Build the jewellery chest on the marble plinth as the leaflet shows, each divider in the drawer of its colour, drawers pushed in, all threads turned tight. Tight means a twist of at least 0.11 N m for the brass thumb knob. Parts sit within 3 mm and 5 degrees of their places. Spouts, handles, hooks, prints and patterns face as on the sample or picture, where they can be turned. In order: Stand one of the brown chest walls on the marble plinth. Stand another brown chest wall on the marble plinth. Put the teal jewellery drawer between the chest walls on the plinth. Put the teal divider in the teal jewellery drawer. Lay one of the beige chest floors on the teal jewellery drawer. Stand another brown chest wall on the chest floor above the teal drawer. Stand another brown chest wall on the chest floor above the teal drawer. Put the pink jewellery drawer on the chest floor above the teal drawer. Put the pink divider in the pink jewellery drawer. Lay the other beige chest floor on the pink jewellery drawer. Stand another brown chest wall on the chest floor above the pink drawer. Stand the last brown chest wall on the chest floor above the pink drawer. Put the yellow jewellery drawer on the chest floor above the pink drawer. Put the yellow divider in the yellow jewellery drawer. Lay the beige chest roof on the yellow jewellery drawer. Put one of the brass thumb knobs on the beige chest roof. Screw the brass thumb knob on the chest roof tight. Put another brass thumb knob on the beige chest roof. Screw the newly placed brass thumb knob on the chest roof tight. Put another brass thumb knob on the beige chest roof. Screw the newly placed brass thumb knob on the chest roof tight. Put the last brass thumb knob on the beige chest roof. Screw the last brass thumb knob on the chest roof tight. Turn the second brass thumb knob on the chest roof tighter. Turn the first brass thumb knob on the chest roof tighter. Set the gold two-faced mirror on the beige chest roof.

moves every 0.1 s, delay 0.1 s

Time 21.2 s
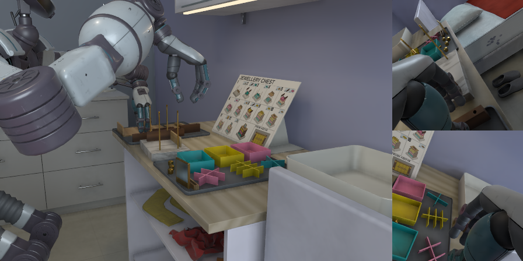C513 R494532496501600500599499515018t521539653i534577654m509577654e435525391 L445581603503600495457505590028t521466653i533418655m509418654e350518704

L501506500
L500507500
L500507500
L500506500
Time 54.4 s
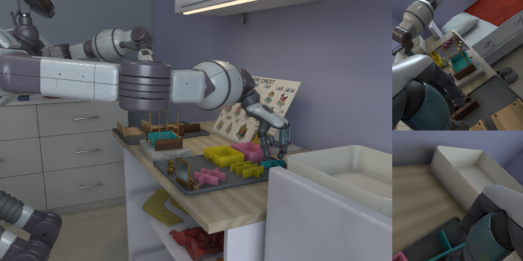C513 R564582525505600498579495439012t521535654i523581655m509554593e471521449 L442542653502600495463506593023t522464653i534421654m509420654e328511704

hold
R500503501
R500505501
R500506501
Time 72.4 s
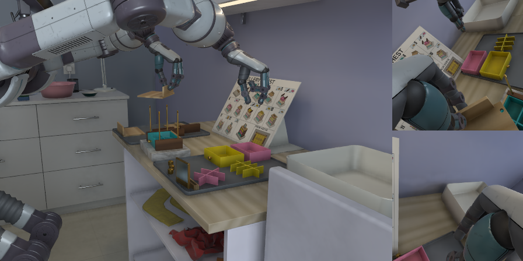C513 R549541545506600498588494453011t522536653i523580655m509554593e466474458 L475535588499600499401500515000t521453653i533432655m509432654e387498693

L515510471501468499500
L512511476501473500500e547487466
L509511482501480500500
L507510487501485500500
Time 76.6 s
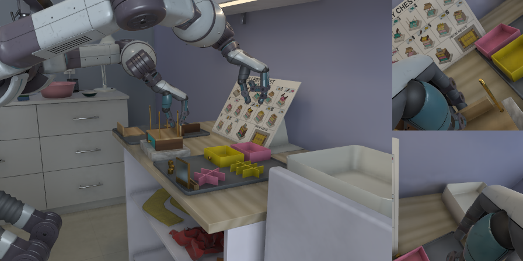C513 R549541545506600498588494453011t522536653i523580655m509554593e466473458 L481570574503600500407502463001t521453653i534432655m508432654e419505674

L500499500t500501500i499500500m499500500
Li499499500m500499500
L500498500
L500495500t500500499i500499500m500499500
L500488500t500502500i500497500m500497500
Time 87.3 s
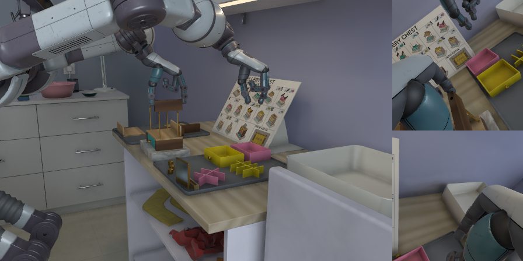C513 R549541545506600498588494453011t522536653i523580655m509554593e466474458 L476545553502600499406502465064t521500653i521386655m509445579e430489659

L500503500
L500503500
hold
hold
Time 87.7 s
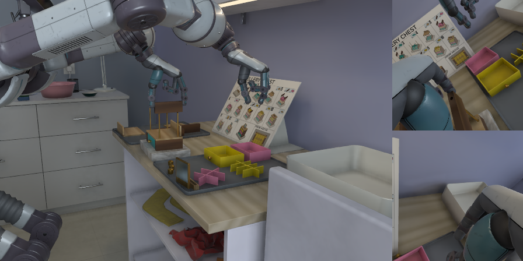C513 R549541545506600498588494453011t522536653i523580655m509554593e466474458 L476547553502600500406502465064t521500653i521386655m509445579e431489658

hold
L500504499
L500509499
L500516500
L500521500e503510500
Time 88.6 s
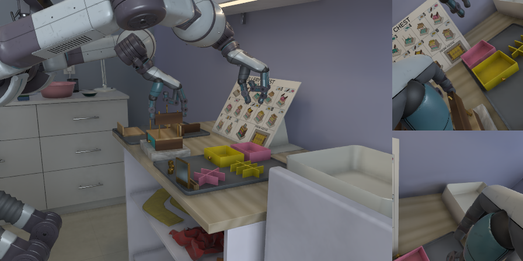C513 R549541545506600498588494453011t522536653i523580655m509554593e466473458 L476558553502600500406502465064t521500653i521386655m509445579e433495658

L500523500e502514501
L501517499e502510500
L500511499e501507501
L500507499e501504500
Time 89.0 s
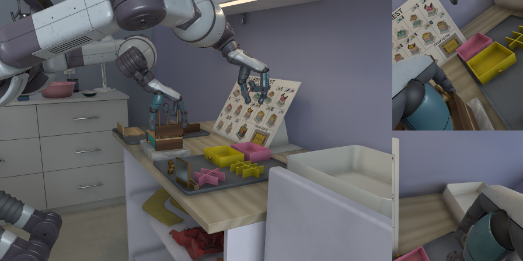C513 R549541545506600498588494453011t522536653i523580655m509554593e466473458 L477568553502600500406502465064t521500653i521386655m509445579e434501658

L500504499500500500500e501501499
hold
L501501499500500500500
hold
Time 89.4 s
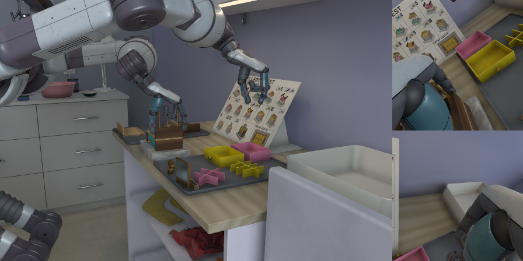C513 R549541545506600498588494453011t522536653i523580655m509554593e466474458 L476570553503600500406502465064t521500653i521386655m509445579e434502658

Lt502480501i502519501
Lt501493501i501506501
L500500500t500501500i500499500
hold
L501499499t500501500
L501497499i500499500
L500495499t500502500i500497500
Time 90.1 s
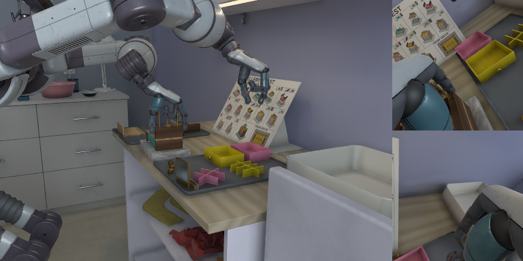C513 R549541545506600498588494453011t522536653i523580655m509554593e466474458 L477569553503600499406502465068t520502653i521384654m509445579e434502658

L500488500t500505500i500494500m500501504
L500481500t501504500m500500507
L501472500t501501500m500503509e497483500
L500465500m499500512e496477500
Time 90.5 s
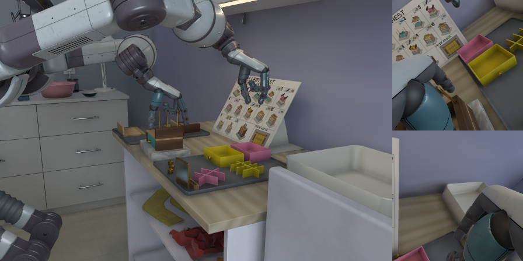C513 R549541545506600498588494453011t522536653i523580655m509554593e466474458 L477564553503600499406502465075t521507653i521377654m509445584e433500658

L500460500m499499510e495475499
L499462500m500498504e495480501
L501468500m500500499e496482499
L500479500
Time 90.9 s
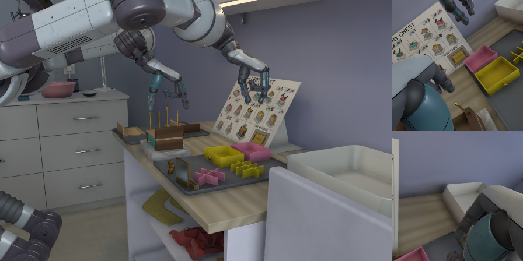C513 R549541545506600498588494453011t522536653i523580655m509554593e466473458 L477548553503600499406502465074t521506653i521377654m508445594e431491658

L500488500
L500496500
hold
hold
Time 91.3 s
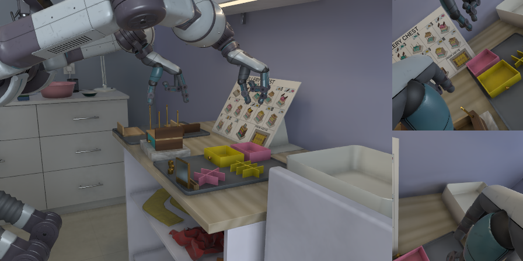C513 R549541545506600498588494453011t522536653i523580655m509554593e466473458 L477544553503600500406502465074t521506653i521377654m508446593e431488658

hold
Lt500501500i502499500m500500505
Lt500504500i506497500m499498525
Lt500506499i508494499m499472550
Lt500506499i508494499m501433552
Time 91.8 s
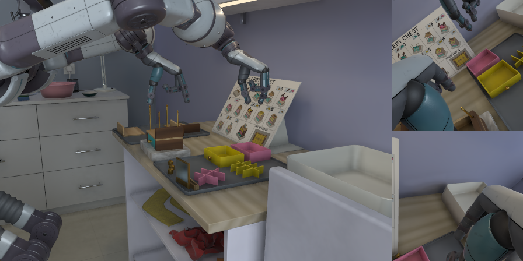C513 R549541545506600498588494453011t522536653i523580655m509554593e466473458 L477544553503600500406502465078t521509653i525375654m507446612e431488658

Li507496500m502437532
Lm502455508
Lm501481500
hold
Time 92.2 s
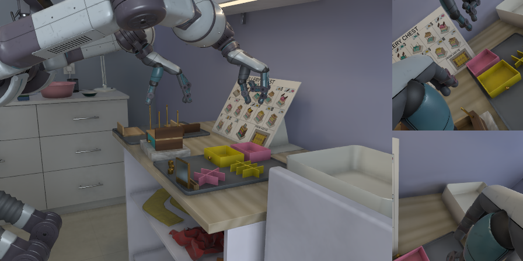C513 R549541545506600498588494453011t522536653i523580655m509554593e466473458 L477544553503600500406502465119t521513652i533371654m509375655e431488658

hold
hold
L500500506500504500500t500494501i500502500m500501499
L499500513500509500500t500491501i500505500m500505499
L499500523500514500500t500489501i500507500m500508500
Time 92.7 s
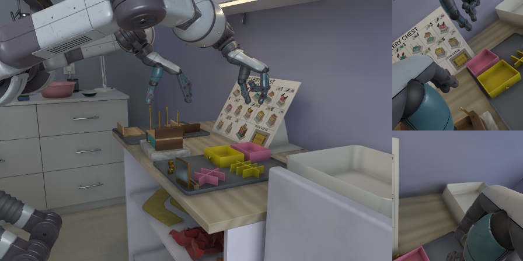C513 R549541545506600498588494453011t522536653i523580655m509554593e466473458 L477544554502600500406502467119t521512652i533373655m509371655e430488659

L499500529500518500500t500490500i501506498m500510500
L499501537500522500500t500490500i501505498m500510500e451513549
L498501542500526499500t500489500i500505499m500510500e441517552
L498502546499529499500t500489500i500507500m500510500e433519551
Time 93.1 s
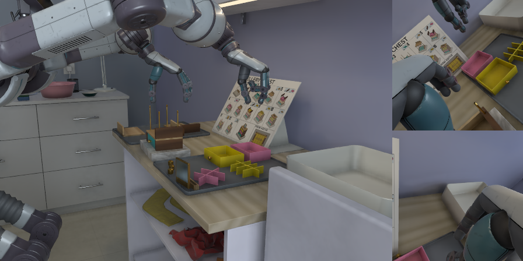C513 R549541545506600498588494453011t522536653i523580655m509554593e466473458 L476544565502600500400502491094t521498653i534384655m509382654e416492674

L498503548499530500500t500489500i500510500m500511500
L499507549499531500500t500489500i500510500m500511500
L499513549499531500500t500490500i500510500m500511500
L500519547499530499500t500491500i500510500m500511500
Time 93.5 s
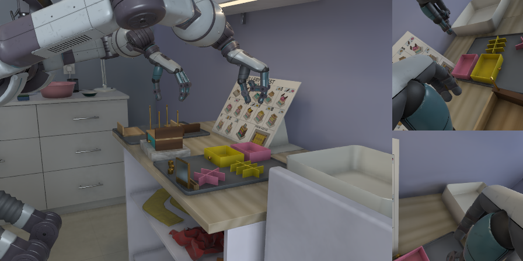C513 R549540545506600498588494453011t522536653i523580655m509554593e466473458 L476546584503600499405503532068t521484653i534395654m509396654e390500693

L499524546499529500500t500492500i500511500m500511500
L499531544499528500500t500492500i500511500m500510500
L499537543499527500500t500492500i500511500m500510500
L499542539499524500500t500491500i500511500m500510500e482515505
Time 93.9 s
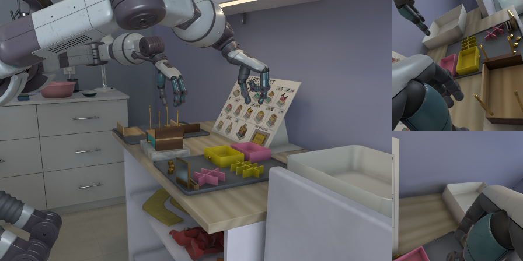C513 R549541545506600498588494453011t522536653i523580655m509554593e466473458 L475555603504600497426505568044t521473653i534408655m509410654e372509700

L500543533499521500500t500496500i500505500m500505500e490512503
L500540525500516500500t500497500i500505500m500504500e497509501
L500534518500512500500t500500499i500501500m500501500
L501525510500507500500t501493498i499504499m500504499
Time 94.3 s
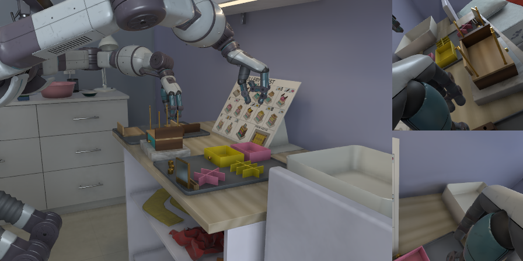C513 R549541545506600498588494453011t522536653i523580655m509554593e466474458 L475572617503600495449506586027t521466653i534418655m509419654e366515701

L500520504t500499500i500502500m500501500
L500512500t500498500i500502500m500501500
Lt501491498i500505499m500504499
Lt500500501i500499500m500500501
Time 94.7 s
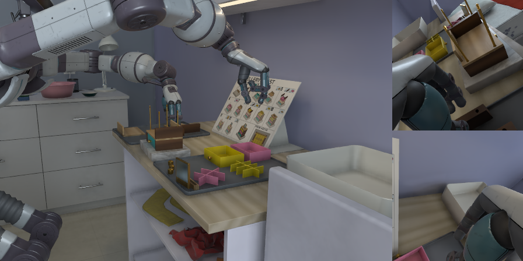C513 R549541545506600498588494453011t522536653i523580655m509554593e466474458 L475581619503600495455506589022t522463653i534421654m509421654e367517701

Lm500498501
Li500497501m500498501
L500502500m500499500
L500504500
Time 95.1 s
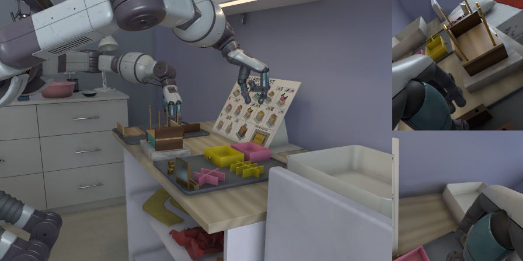C513 R549541545506600498588494453011t522536653i523580655m509554593e466474458 L475581619503600495455506589022t522463654i533420655m509421655e367517701

L500506500
L500506500
L499506500
L499506500
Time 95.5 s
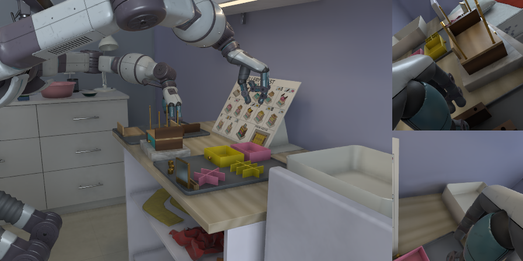C513 R549541545506600498588494453011t522536653i523580655m509554593e466474458 L475583619503600495455506589022t522463654i533420655m509421655e367518701

L500507500
L500507500
L500506499
L500504499
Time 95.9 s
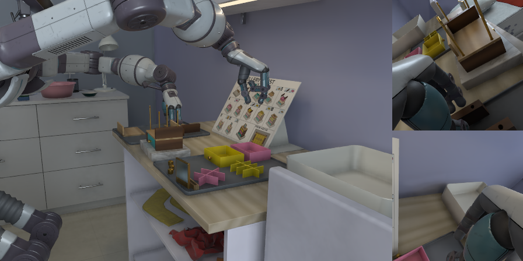C513 R549541545506600498588494453011t522536653i523580655m509554593e466474458 L475586619503600495455506589022t522463654i533420655m509421655e367519701

L500502500
hold
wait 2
Lt500495500i500504500m500504500
Lt500494500i500506500m500505500
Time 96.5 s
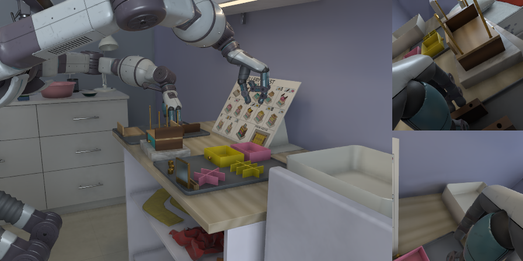C513 R549541545506600498588494453011t522536653i523580655m509554593e466474458 L475587619503600495455506589022t522463654i533420655m509421655e367519701

Lt500494500i500506500m500505500
Lt500494500i500506500m500505500
Lt500499500i500501500m500502500
Lt501491497i499504498m500504498
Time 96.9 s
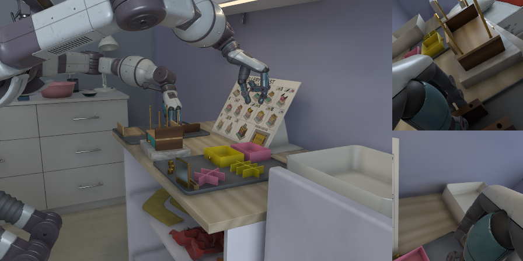C513 R549541545506600498588494453011t522536653i523580655m509554593e466474458 L475586619503600495455506589011t522458654i534427655m509426655e367519701

Lt502482494i499508497m499507496
Lt502475491i498512496m499510495
Lt502477491
Lt502476491i498512496m499511495
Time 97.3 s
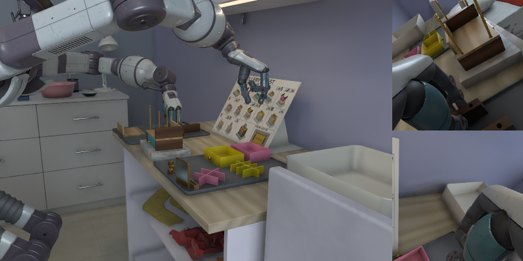C513 R549541545506600498588494453011t522536653i523580655m509554593e466474458 L475587619503600495455506589008t521456653i534427655m509427654e367519701

hold
hold
L500492500
L500483499
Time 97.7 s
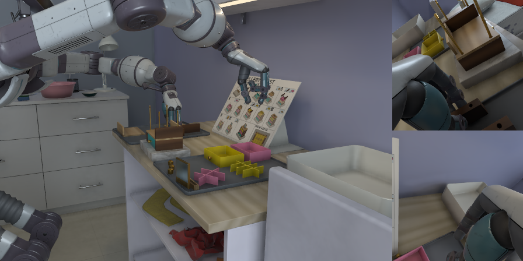C513 R549541545506600498588494453011t522536653i523580655m509554593e466474458 L475587619503600495455506589008t521456653i534427655m509427654e367519701

L499471496
L497462492500501500500e500489500
L494451484500502500500e504484499
L491444476500503500500e506483499
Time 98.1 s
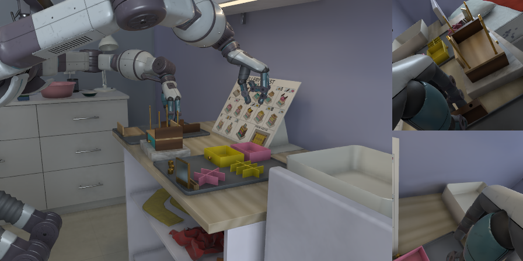C513 R549540545506600498588494453011t522536653i523580655m509554593e466473458 L474574617503600495455506589008t521456653i534427655m509427654e367517701

L488442467500503500500e511483497
L486443460500503501500
L484451456499504501500
L484462457499504501500
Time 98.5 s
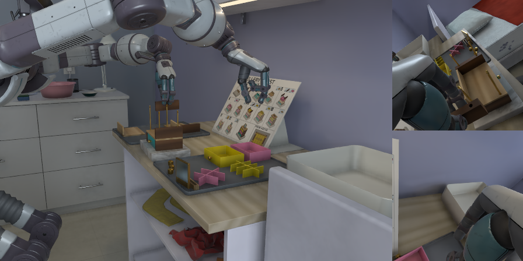C513 R549540545506600498588494453011t522536653i523580655m509554593e466473458 L469550603503600495459506591008t521456653i534427655m509427654e371509700

L487476464499503501500
L489487471499503501500e514491495
L493497481
L495502488
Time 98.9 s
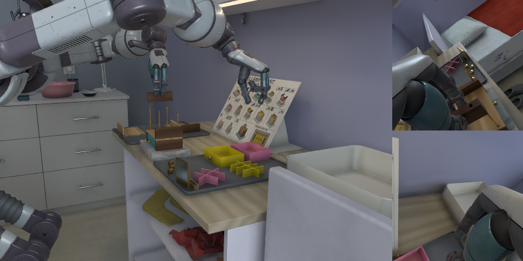C513 R549541545506600498588494453011t522536653i523580655m509554593e466473458 L463541588502600494464506593008t521456653i534427655m509427654e379505697

L498507495
L499507498
L500504500
hold
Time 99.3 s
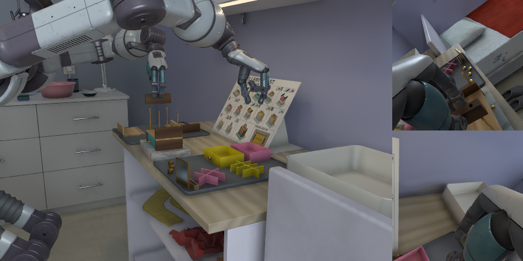C513 R549541545506600498588494453011t522536653i523580655m509554593e466473458 L463543586501600494464506593008t521456653i534427655m509427654e380505697

hold
hold
L501501500
hold
L501502500
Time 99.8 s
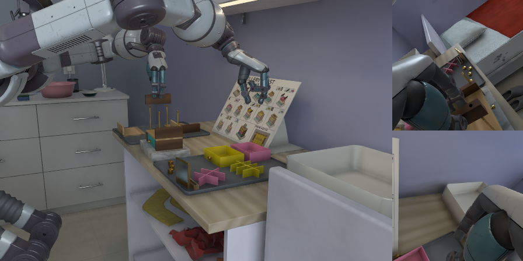C513 R549541545506600498588494453011t522536653i523580655m509554593e466473458 L463544586501600493464507593008t521456653i534427655m509427654e380506697

L500503500
L500504500
L500504500501501499500
L500504500
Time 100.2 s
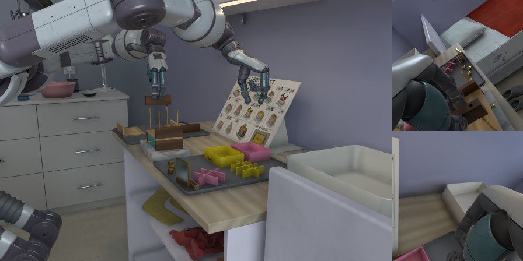C513 R549541545506600498588494453011t522536653i523580655m509554593e466473458 L463545586501600493464507593008t521456653i534427655m509427654e380506697

L500504500500500500500
L500503500
hold
L500501500
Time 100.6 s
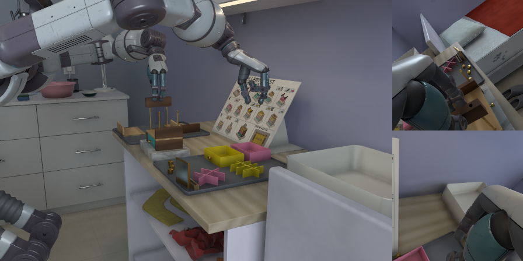C513 R549541545506600498588494453011t522536653i523580655m509554593e466473458 L463546586502600494464506593008t521456653i534427655m509427654e380507697

hold
Lt503477491i498513495
hold
hold
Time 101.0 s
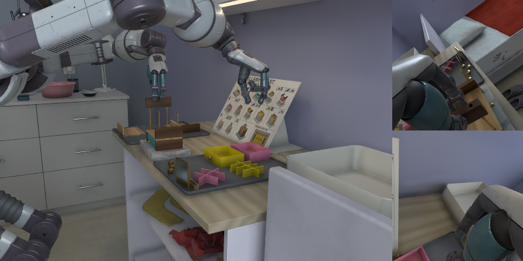C513 R549541545506600498588494453011t522536653i523580655m509554593e466473458 L463547586502600494464506593008t521456653i534428655m509427654e380507697

L499505500
L499512500
L499520501
L499529500
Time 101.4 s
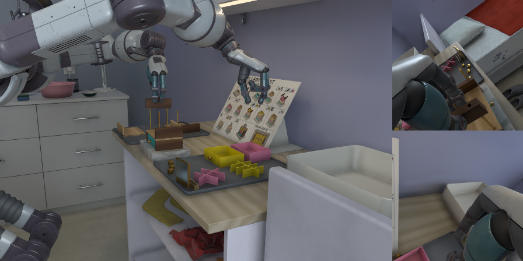C513 R549540545506600498588494453011t522536653i523580655m509554593e466473458 L463548586502600494464507593008t521456653i534428654m509427654e379507697

L500535500500499500500e498510501
L499535501e497507501
L499531501
L500525501
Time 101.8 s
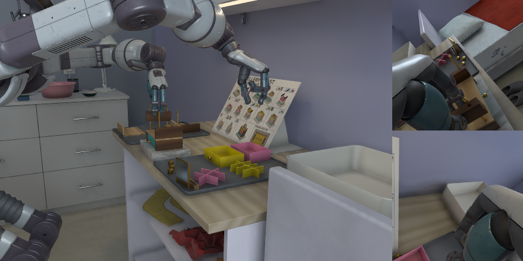C513 R549541545506600498588494453011t522536653i523580655m509554593e466474458 L463562586502600494463506593008t521456653i534427655m509427654e379511698

L500519501
L500512500
L500505500
hold
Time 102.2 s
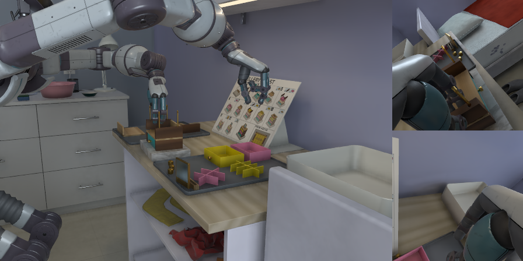C513 R549541545506600498588494453011t522536653i523580655m509554593e466473458 L463569586502600494463506593008t521456653i534427655m509427654e378514698

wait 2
Rt500499501i500503501m500500502
Rt499489502i500514502m499501514
Rt499471502i504532502m498513538
Rt500463500i508538500m498547554 Lt504477492
